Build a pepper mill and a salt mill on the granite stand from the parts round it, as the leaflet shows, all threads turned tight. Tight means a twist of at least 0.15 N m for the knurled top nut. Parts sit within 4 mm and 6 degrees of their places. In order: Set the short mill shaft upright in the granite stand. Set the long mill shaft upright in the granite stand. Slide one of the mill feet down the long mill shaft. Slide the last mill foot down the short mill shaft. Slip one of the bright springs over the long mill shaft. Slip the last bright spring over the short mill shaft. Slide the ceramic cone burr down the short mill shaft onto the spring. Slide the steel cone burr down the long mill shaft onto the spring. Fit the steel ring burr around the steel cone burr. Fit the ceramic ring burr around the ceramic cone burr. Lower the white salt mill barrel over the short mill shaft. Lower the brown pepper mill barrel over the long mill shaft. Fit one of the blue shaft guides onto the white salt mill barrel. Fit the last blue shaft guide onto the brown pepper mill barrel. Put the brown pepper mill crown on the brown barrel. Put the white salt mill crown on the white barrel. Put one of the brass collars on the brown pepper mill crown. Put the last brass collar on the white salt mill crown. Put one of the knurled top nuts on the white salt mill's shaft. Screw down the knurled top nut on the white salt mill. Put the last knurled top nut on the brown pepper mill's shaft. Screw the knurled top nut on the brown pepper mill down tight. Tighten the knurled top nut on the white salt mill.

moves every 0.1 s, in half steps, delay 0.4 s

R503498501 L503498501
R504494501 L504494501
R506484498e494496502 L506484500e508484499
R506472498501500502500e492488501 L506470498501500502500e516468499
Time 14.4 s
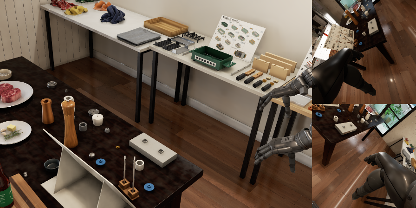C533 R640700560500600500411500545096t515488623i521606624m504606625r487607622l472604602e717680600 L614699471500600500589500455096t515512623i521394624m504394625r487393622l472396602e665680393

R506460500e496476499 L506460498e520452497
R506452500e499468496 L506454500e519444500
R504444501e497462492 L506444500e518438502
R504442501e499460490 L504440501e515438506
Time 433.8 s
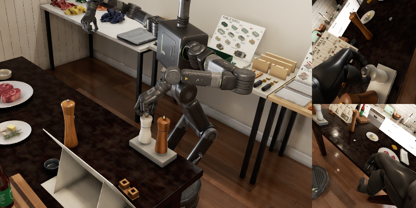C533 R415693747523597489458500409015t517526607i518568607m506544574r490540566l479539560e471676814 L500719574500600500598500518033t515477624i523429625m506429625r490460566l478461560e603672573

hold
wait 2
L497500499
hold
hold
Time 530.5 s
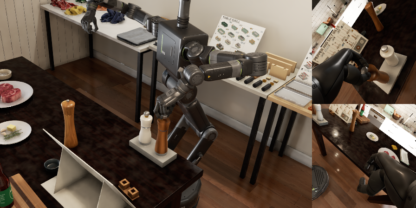C533 R415693747523597489458500409015t517526607i518568607m506544574r490540566l479539560e471676814 L520710555499600500598501519015t519469624i523440625m506438624r490459557l478459552e616659585

L499498498t498469486i497514494m501517492
hold
hold
hold
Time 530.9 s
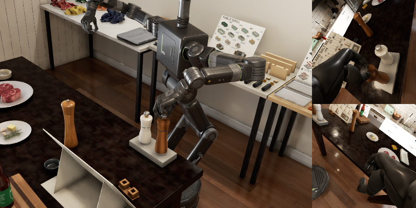C533 R415693747523597489458500409015t517526607i518568607m506544574r490540566l479539560e471676814 L520710556499600500600501501012t518467623i524443624m504438625r490458556l478458551e615661583

hold
L499500496t498469486i497511495r500499500
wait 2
Lt499472488i498511495
Lt499487496i499505498m501508497
Lt501500500i500499500m500501500
Lt500501500i500499500m500499500
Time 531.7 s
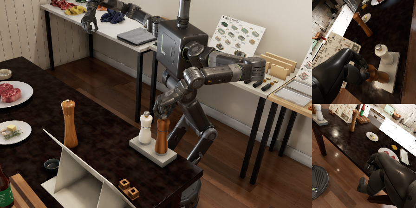C533 R415693747523597489458500409015t517526607i518568607m506544574r490540566l479539560e471676814 L520710555500600500600500501012t516467624i523444624m503437625r490457556l478458551e615662583

Lt500501500i500499500m500498500
Lt500501500i500498500m500498500
Lt500503500i500496500m500497500
Lt499507500i500488501m501493500r500502503l501502503
Li500487501m502495500r500501503l500501503
Lm502498500r500502506l500501504
Lt499501500i500498500m502502500r500501504l500501502
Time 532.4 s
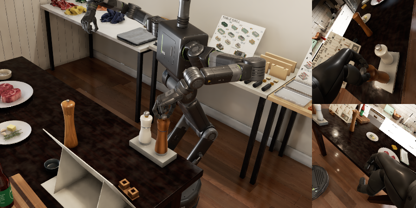C533 R415693747523597489458500409015t517526607i518568607m506544574r490540566l479539560e471676814 L520710555500600500600500501019t516471624i523441624m503433625r490457556l478458551e615662583

Lm501502500l500500502
Lt500499500i500501500r500501504l501501504
Lt500495500i500504500m500505500l501501504
Lt500496500i500504500r500500503
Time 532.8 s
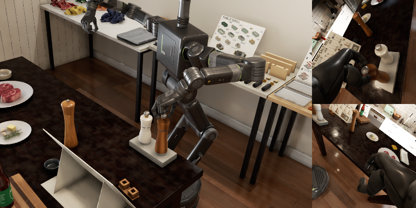C533 R415693747523597489458500409015t517526607i518568607m506544574r490540566l479539560e471676814 L520710555500600500600500501033t515477624i523428625m506429625r490459562l478460555e615662583

Lt500496500i500505500m500505500
Lt500497500i500505500m500505500
Lt500497500i500505500m500505500
Lt500501500i500505500m500501500
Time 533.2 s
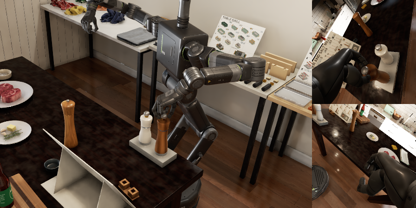C533 R415693747523597489458500409015t517526607i518568607m506544574r490540566l479539560e471676814 L520710555500600500600500501027t515474624i523431625m506433625r490460565l479461559e615662583

L497500499i500505500
Lt501489498i500504499m500506498r500500499l500500499
Lt502475492i499509496m500512495r500500497l500500497
Lt503472490i498510495m500513494l501500497
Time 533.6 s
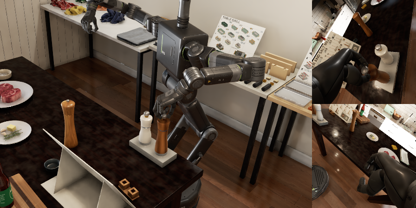C533 R415693747523597489458500409015t517526607i518568607m506544574r490540566l479539560e471676814 L520710555500600500600500501021t515474625i523438626m506437626r490460566l479461560e615662583

L500500500500510500500t502473490i498512496m499514494r500500497
L500498500500524500500i498513496r500500497l501499498
L497498499500536500500l501499498
L497500499500538500500t501473490m500515494r500500497l500500498
L497500499500538500500t501470488i497515494m500515493l500500498
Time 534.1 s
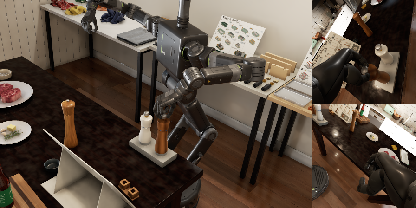C533 R415693747523597489458500409015t517526607i518568607m506544574r490540566l479539560e471676814 L520710555500600500600500501017t516471624i524439625m507438625r490460564l479461557e615662583

L498498501500538500500t500474491i497513495m500511495r500499497l500500498
L498498501500538500500t500472489i497515494m499511494l500499498
L500498500500538500500t500468487i498517494m499513494r500499498l500499498
L500500500500538500500t500465484i498520492m499514493r500499498
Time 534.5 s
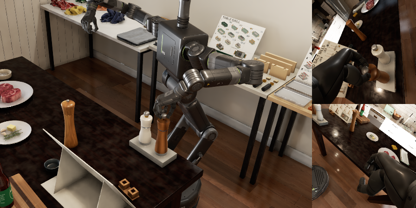C533 R415693747523597489458500409015t517526607i518568607m506544574r490540566l479539560e471676814 L520710555499600500597500477016t517470624i524438626m506441625r490460560l479460554e611666579

L500500500500538500500l500499499
L498498501499528498500t498466484r500499499
Lt497467485r499498499
hold
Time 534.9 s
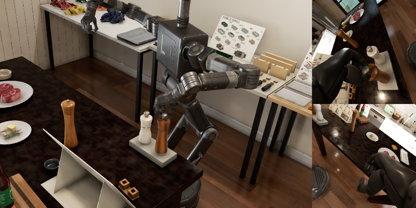C533 R415693747523597489458500409015t517526607i518568607m506544574r490540566l479539560e471676814 L520710555499600500588501452015t519470624i524437626m506442625r490459557l478459552e606669575

L501498502500500500500
hold
Lt497478492i496513496m500509496
Lt499495499i499503499m500502499
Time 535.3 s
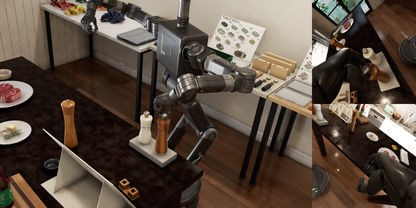C533 R415693747523597489458500409015t517526607i518568607m506544574r490540566l479539560e471676814 L519710555500600500579500439014t520469624i526438625m506442625r490458556l478458551e603671573

Lt500501500i500499500m500499500
Lt500501500i501499500m500499500
Lt499501500i500498500m500498500
Lt499501500i500498500m500497500
Lt498506500i499494500m500491500r500501502l500501501
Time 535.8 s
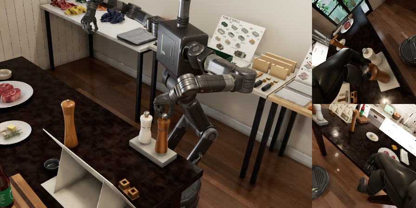C533 R415693747523597489458500409015t517526607i518568607m506544574r490540566l479539560e471676814 L520710555499600500579500439016t521470624i526437626m506441625r489457556l478458551e603671574

Lt496507500m500489500r501503503l500500503
Lt496504500i498496500r500501505l500501504
Lm500497500r500501503l501503504
Lt498499500r500499504l501502505
Lm500501500r500500504
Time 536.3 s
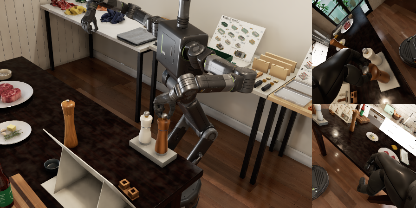C533 R415693747523597489458500409015t517526607i518568607m506544574r490540566l479539560e471676814 L520710555500600500579500439024t520473624i526433626m506436625r490457556l478458551e603671574

hold
Lr500500502l500500501
hold
Lr500501501
